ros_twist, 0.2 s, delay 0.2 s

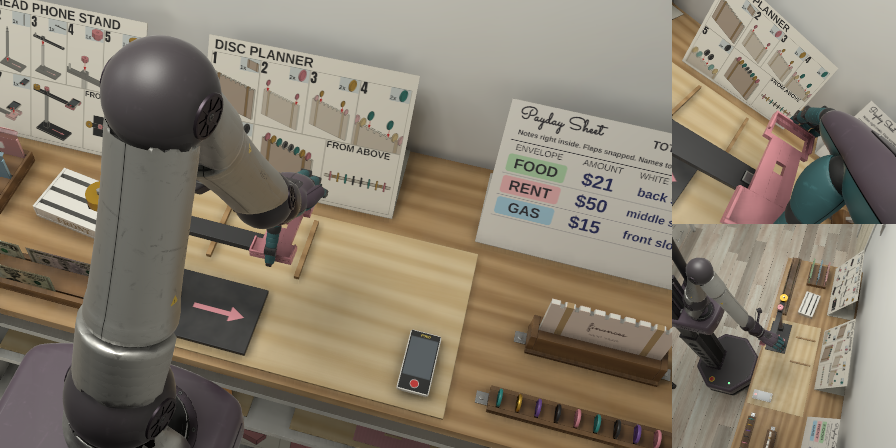R 461 -51 334, -2 -1 -100, 100 -2 -2, 96, tips 16 -23 117, 21 118 117, 4 118 119, -12 118 115, -28 109 99. Base. Camera -233 -294 1359, 57 13 -81, 27 -96 3

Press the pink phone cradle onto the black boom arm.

twist: {linear: {x: 0.002, y: 0.000, z: -0.001}, angular: {x: 0.00, y: 0.00, z: 0.00}}
gripper: {position: 0.096}
thumb: {thumb_x: 0.000, thumb_y: 0.000, thumb_z: 0.000}
index: {index_x: 0.000, index_y: 0.000, index_z: 0.000}
middle: {middle_x: 0.000, middle_y: 0.000, middle_z: 0.000}
ring: {ring_x: 0.000, ring_y: 0.000, ring_z: 0.000}
little: {little_x: 0.000, little_y: 0.000, little_z: 0.000}
cmd_vel: {linear: {x: 0.000, y: 0.000}, angular: {z: 0.00}}
